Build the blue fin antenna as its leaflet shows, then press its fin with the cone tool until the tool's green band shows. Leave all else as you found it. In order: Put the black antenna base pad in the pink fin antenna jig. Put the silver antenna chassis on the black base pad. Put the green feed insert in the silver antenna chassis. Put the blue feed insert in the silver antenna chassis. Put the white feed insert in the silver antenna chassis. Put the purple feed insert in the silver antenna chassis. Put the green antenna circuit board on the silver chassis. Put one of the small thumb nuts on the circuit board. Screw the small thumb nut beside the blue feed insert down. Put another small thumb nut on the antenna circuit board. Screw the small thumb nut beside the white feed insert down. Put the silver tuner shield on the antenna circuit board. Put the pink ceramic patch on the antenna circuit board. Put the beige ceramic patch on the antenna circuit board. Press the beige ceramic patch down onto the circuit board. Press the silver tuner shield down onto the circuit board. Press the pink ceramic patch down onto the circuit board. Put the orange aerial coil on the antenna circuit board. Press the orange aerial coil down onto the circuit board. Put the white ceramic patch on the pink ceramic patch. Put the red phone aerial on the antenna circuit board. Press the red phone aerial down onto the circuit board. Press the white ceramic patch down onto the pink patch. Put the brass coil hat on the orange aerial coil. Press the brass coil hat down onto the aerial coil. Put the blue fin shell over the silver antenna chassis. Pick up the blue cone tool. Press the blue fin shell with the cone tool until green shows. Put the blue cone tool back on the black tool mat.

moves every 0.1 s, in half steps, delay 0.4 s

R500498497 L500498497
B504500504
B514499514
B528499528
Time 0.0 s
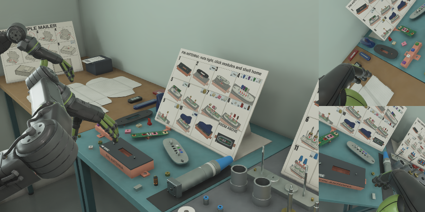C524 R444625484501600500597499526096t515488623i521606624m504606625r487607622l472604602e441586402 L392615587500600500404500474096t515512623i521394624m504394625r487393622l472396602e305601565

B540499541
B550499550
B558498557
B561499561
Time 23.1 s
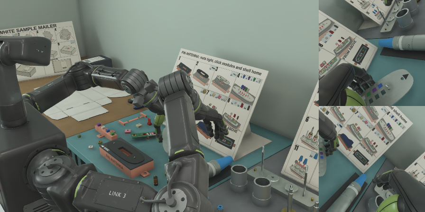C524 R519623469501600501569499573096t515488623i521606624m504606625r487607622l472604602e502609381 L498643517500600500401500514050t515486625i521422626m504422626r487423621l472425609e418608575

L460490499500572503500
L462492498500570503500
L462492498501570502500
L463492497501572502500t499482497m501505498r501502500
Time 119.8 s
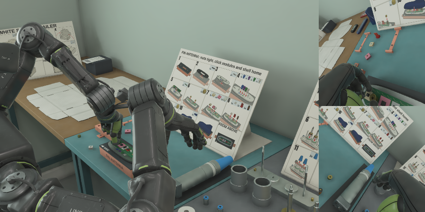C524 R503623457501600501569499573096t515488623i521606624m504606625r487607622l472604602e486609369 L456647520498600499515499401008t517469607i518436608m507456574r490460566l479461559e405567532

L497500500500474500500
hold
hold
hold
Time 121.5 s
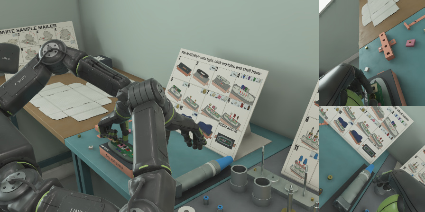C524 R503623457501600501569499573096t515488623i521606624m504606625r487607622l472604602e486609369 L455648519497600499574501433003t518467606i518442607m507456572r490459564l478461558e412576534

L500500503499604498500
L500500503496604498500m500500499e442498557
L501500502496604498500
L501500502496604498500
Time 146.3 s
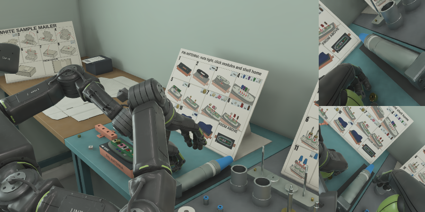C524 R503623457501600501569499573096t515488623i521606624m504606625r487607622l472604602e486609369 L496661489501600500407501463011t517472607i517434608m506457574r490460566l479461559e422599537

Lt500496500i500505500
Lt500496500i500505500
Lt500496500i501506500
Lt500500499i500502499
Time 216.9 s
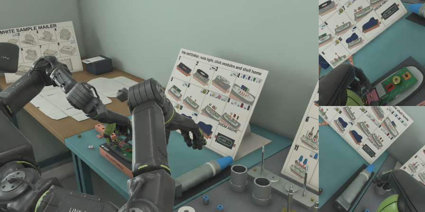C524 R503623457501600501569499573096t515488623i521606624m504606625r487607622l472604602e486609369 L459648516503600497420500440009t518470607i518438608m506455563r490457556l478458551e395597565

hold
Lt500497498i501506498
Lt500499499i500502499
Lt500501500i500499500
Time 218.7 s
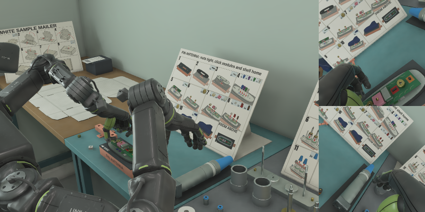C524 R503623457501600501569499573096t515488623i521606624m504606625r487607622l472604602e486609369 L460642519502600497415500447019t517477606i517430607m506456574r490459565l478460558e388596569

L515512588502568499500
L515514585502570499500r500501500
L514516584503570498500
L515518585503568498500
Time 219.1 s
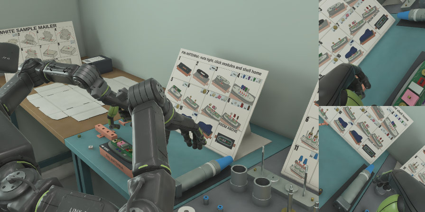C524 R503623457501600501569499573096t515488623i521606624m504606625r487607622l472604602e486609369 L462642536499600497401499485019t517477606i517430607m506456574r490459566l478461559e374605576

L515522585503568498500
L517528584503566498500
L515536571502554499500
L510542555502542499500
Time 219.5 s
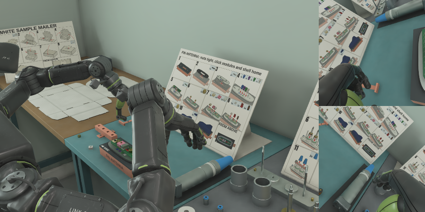C524 R503623457501600501569499573096t515488623i521606624m504606625r487607622l472604602e486609369 L466646555499600498406500535019t517477606i517430607m506456574r490460566l478460559e373614577

L505540531502526499500
L499534513502514499500
L497520502
L497504500502502499500
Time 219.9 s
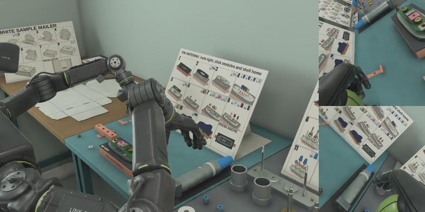C524 R503623457501600501569499573096t515488623i521606624m504606625r487607622l472604602e486609369 L469653571499600499430500571019t517477606i517430607m506456574r490460566l478460559e386619573

hold
L498498501
L498500501
L497510500e501500502
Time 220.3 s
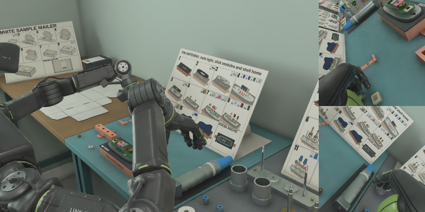C524 R503623457501600501569499573096t515488623i521606624m504606625r487607622l472604602e486609369 L470659574500600499437501578019t517477606i517430607m506456574r490460566l478460559e388621572

L497518500e501504502
L498512501e500504500
Le503498500
L499498498
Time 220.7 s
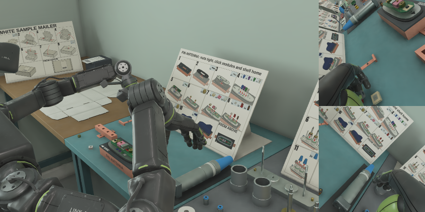C524 R503623457501600501569499573096t515488623i521606624m504606625r487607622l472604602e486609369 L470660574500600500437500578019t517477606i517430607m506456574r490460566l478460559e388621572

hold
L497498500t501495500i501505500
hold
Li500505500
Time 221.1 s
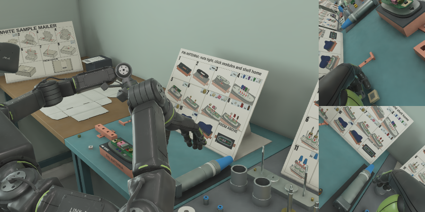C524 R503623457501600501569499573096t515488623i521606624m504606625r487607622l472604602e486609369 L470662574500600500437500578019t517477606i517430607m506456574r490460566l478460559e388622573

Lt500498500i500505500
Lt500499500i500505500
Lt500498500i501505500
Lt500497500i500505500
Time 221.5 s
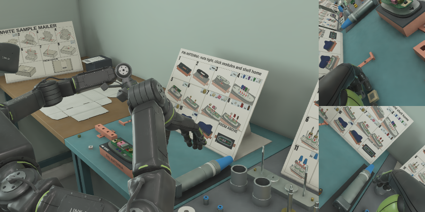C524 R503623457501600501569499573096t515488623i521606624m504606625r487607622l472604602e486609369 L470662574500600500437500578012t517473606i518434607m506456574r490460566l478460559e388622573

Lt500496500i500505500
Lt500499500i500501500
Lt500499498i500502498r500500499
Lt501496498i501504497m500500497r500500497l501500498
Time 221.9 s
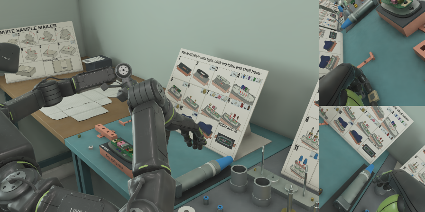C524 R503623457501600501569499573096t515488623i521606624m504606625r487607622l472604602e486609369 L470662574500600500437500578007t517470607i518440608m506456574r490460566l478460559e388622573

Li501505497
L499496498t501495498i501506497m500500497r500500497l501499497
L499492498m500500497r500500497
L497486500m500500497r500500497l500500498
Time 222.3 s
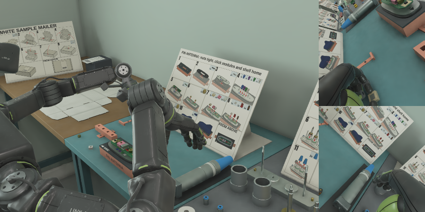C524 R503623457501600501569499573096t515488623i521606624m504606625r487607622l472604602e486609369 L470662574500600500437500578006t517469606i518440608m506456573r490460565l478460559e388622573

L498480501m500500497r500500497l500500498
L498478501
L499484498t499496497m500500497r500500497l500499498
hold
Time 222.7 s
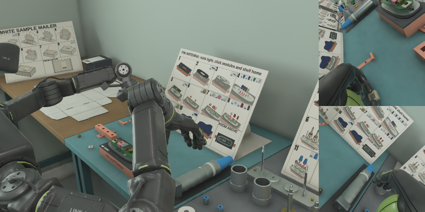C524 R503623457501600501569499573096t515488623i521606624m504606625r487607622l472604602e486609369 L470660574500600500437500578006t519469607i518440608m506456569r490460561l479460556e388621573

hold
Lm500499497r500499498l500499498
L496498498t499495497i501507497
L491492484501492502500t499494496i501508496
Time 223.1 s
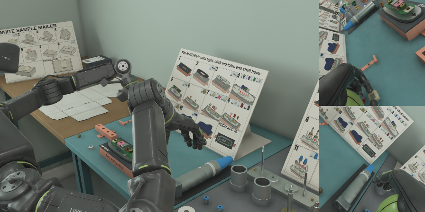C524 R503623457501600501569499573096t515488623i521606624m504606625r487607622l472604602e486609369 L470658574500600500437500578006t518469607i518440608m506456566r491460558l479459553e388620572

L486484468501480502500r499498499l500500499
L479474451502464499500i502509496
L474468437500450497500
L471466430499440498500
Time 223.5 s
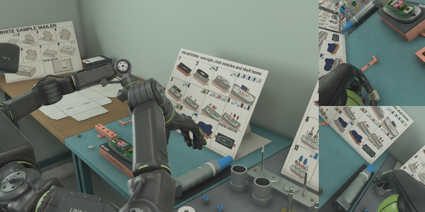C524 R503623457501600501569499573096t515488623i521606624m504606625r487607622l472604602e486609369 L469657573499600500435500576006t518468607i518440608m506455563r491459557l478458552e386620573

L472468424497434500500
L472468424497430500500e461454504
L473470426498430501500e477450499
L473470426498430501500
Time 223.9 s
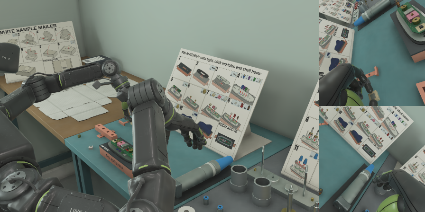C524 R503623457501600501569499573096t515488623i521606624m504606625r487607622l472604602e486609369 L465652561500600501413499550006t518468607i519440608m506455563r490458556l478458551e372617578

L476472426498430501500
L476472426500432500500
L475478424500434500500
L477490430500446500500
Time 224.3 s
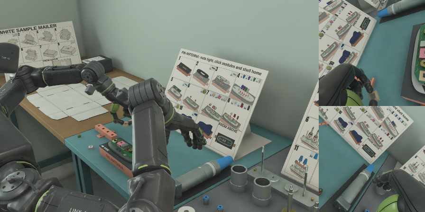C524 R503623457501600501569499573096t515488623i521606624m504606625r487607622l472604602e486609369 L459645545499600500400499501006t518468606i519440609m506455563r490458556l478458551e367607578

L480504443498458501500
L487520465498472501500
L494528485498486501500
L498518497498494501500
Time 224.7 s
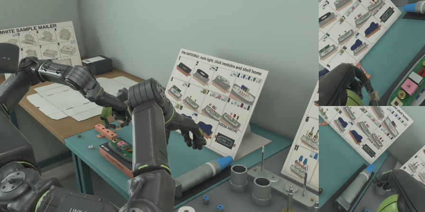C524 R503623457501600501569499573096t515488623i521606624m504606625r487607622l472604602e486609369 L454641529500600501410500456006t518468606i519440609m506455563r490458556l478458551e378598573

hold
hold
hold
L496500501499496498500
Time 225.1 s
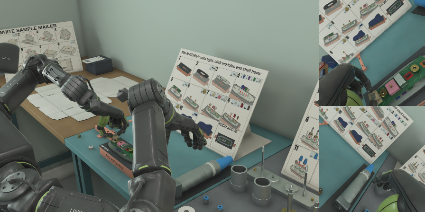C524 R503623457501600501569499573096t515488623i521606624m504606625r487607622l472604602e486609369 L453646524499600500417499444006t518468606i519440609m506455563r490458556l478458551e384597570

L496502501499492498500
L496504501
L497504500
L497504502
L497504502
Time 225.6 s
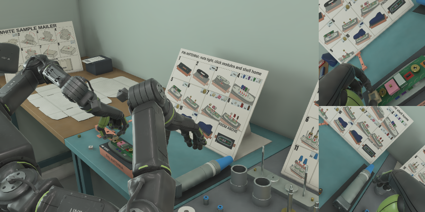C524 R503623457501600501569499573096t515488623i521606624m504606625r487607622l472604602e486609369 L453646524500600499419499441006t518468606i519440609m506455563r490458556l478458551e385597570

L497502502
L500502503
L498502501
L498502501e499494498
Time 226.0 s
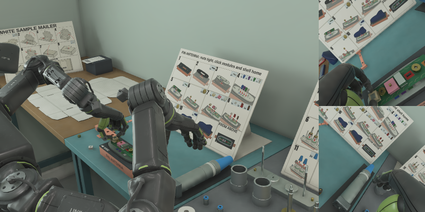C524 R503623457501600501569499573096t515488623i521606624m504606625r487607622l472604602e486609369 L453647524500600499419499441006t518468606i519440609m506455563r490458556l478458551e385598570

L497502500
hold
hold
hold
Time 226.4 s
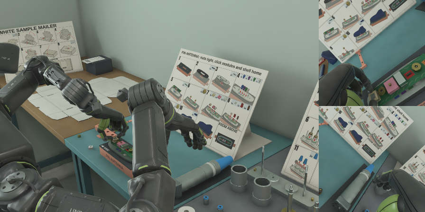C524 R503623457501600501569499573096t515488623i521606624m504606625r487607622l472604602e486609369 L453648525500600499419499441006t518468606i519440609m506455563r490458556l478458551e385598570

Lt500497499i500505498
Lt501500500i500501500
Lt500502500i500498500
Lt500505500i500495500
Lt499507500i499492500m500501503r500501502l500501501
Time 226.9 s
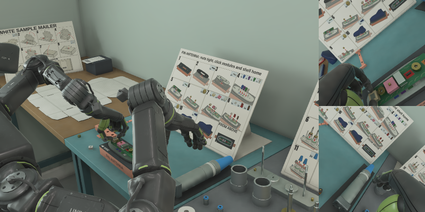C524 R503623457501600501569499573096t515488623i521606624m504606625r487607622l472604602e486609369 L453648524500600499419499441006t518468606i519440609m506455563r490458556l478458551e385597570

Lt499504500i499493499m500501506r500503503l500500503
Li499497499r500501506l500501503
Lt500499500m500500506r500501504l501502506
L500492500m500500506r500500503
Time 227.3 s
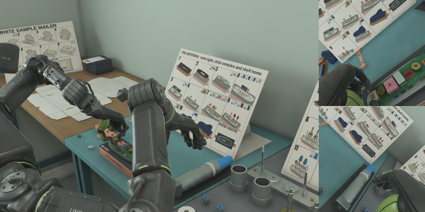C524 R503623457501600501569499573096t515488623i521606624m504606625r487607622l472604602e486609369 L453648524500600499419499441010t518471607i518437609m506455563r490458556l478458551e385597570

L500484500r500500502l500500503
L500484500r500500502l500500502
L498490501r500500502
Lm500500501r500500502
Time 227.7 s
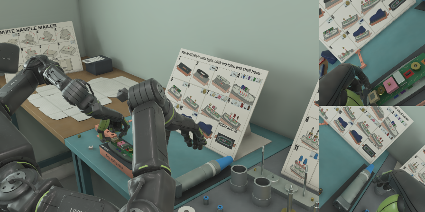C524 R503623457501600501569499573096t515488623i521606624m504606625r487607622l472604602e486609369 L453648524500600499419499441015t517474607i517432608m506456570r490460561l478460556e385597570

Lr500500502l501500501
L498498501r500500502
hold
hold
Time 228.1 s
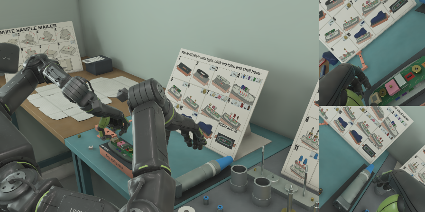C524 R503623457501600501569499573096t515488623i521606624m504606625r487607622l472604602e486609369 L453646524500600499419499441014t517473607i517432608m506456574r490460564l478461559e385596570

L498498501
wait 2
Lt500495500i500505500
hold
L497498500500498500500i500505500
Li501505500
Li501505500
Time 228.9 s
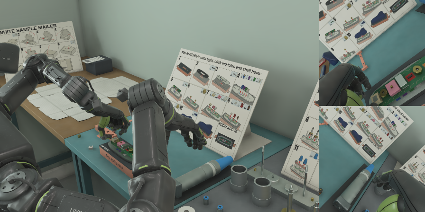C524 R503623457501600501569499573096t515488623i521606624m504606625r487607622l472604602e486609369 L453646525500600499419499441013t517473607i517433608m506456574r490460566l479461560e385596570

Lt501499500i501505500
L497508500t500498500i500505500
L497518500t500497500i500505500
L497522500t500496500i501505500
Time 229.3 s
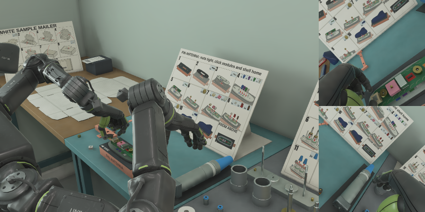C524 R503623457501600501569499573096t515488623i521606624m504606625r487607622l472604602e486609369 L453646524500600499420499440005t517468607i518439608m506456574r490460566l479461560e385596570

L497524500i500505500
L496526501501500502500t500497501
Li500503501
Lt500499501
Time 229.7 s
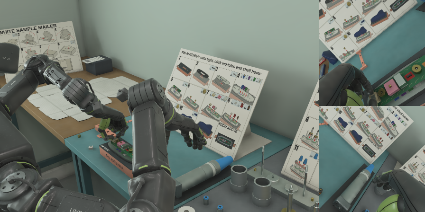C524 R503623457501600501569499573096t515488623i521606624m504606625r487607622l472604602e486609369 L453648524501600499420500440000t517465606i519445607m506456574r490460566l479461560e385597570

Lt501499500i500501500m500500499
L496518498t501496499i501504499m500500497r500500497l500500497
L499498496t501493498i501506498
L503476490m500500497r500500497l501500497
L517466475t501495498i501505498m500500497r500500497l501499498
L526470461t501494498i501505498m500500497r500500497l501499498
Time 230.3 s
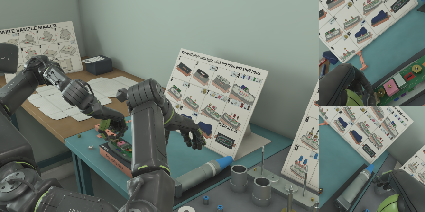C524 R503623457501600501569499573096t515488623i521606624m504606625r487607622l472604602e486609369 L453648524502600500420501440000t517464605i519447606m507456574r490460566l479461559e386598570

L531484455m500500497l500500498e550478464
L524494468i500506497m500500497r500500497l500500498
L508498487t501494497m500500497l500500498
Lt501493497m500500497r500499497l500499498
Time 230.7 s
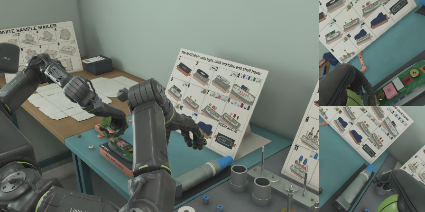C524 R503623457501600501569499573096t515488623i521606624m504606625r487607622l472604602e486609369 L456644521500600500420500440000t518461605i520450606m507456570r490460562l479460556e391595566

Lt501495498i500504498m500500497r500499497l500499498
L501500494t500499500i498500500m500500497r500499498l500499498
L507502485i498500500m500499500r500498500l500499500
L508506484t500500499m500499502r500499502l500500501
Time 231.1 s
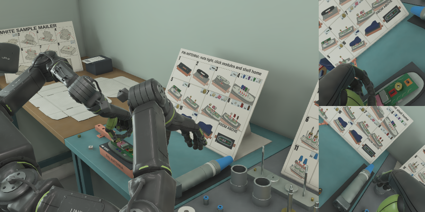C524 R503623457501600501569499573096t515488623i521606624m504606625r487607622l472604602e486609369 L460643515500600500420500440000t518460605i521451606m507456566r490460559l479460553e396593563

L505510486m500500503l501501502
L501510494m500500503r500500502l501501502
L499504498r500500502
hold
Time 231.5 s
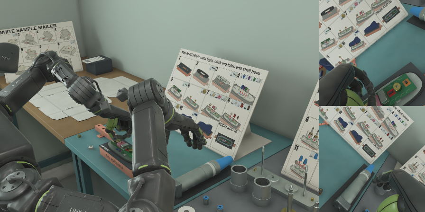C524 R503623457501600501569499573096t515488623i521606624m504606625r487607622l472604602e486609369 L461643513500600500420500440000t517461606i519449607m507456564r490459557l478458552e398593561

Lm500500501l500500501
Lt501498499
L497504500
L497514500499500498500
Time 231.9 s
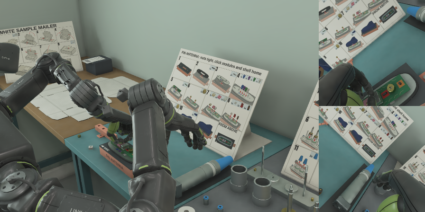C524 R503623457501600501569499573096t515488623i521606624m504606625r487607622l472604602e486609369 L462645512500600500420500440000t517461606i519449607m507456567r490458560l479459554e399593561

L498520501
L498522501t500497500i500502499
L497522500t500496499i500503499m500500501
Lt501493498i501505498m499500500
Lt501492498i501507498m500500498r499500498l500500498
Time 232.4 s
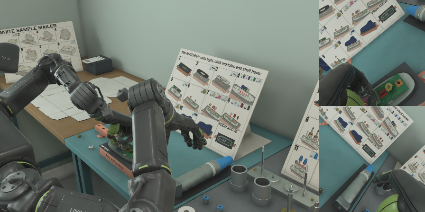C524 R503623457501600501569499573096t515488623i521606624m504606625r487607622l472604602e486609369 L462647512501600499420500440000t517461605i519450606m507456568r490458560l479459555e400595561

L498520501m500500497
Lm500500497r500499497
L495508504m500500497l500499498
L490486510m500499498r500499498
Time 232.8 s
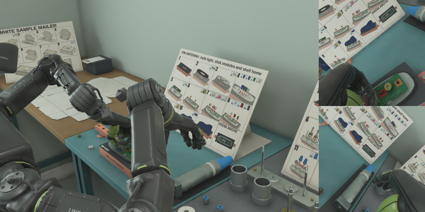C524 R503623457501600501569499573096t515488623i521606624m504606625r487607622l472604602e486609369 L462648512502600500420501440000t517461605i520450606m506456567r490458560l479459554e400595561

L484480519501500502500t501493497m500499498
L480486524t502492496
L483502517r500499499
L490514507
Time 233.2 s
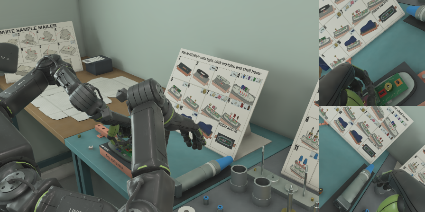C524 R503623457501600501569499573096t515488623i521606624m504606625r487607622l472604602e486609369 L462647512500600499420500440000t517460606i521451607m506456564r490458557l478459552e399595562

L497520502e503504498
L498524501t502493496i500506496
L497528500t501496499i499504499m500500501r500501501
L496526501m500501503r500501502l501501502
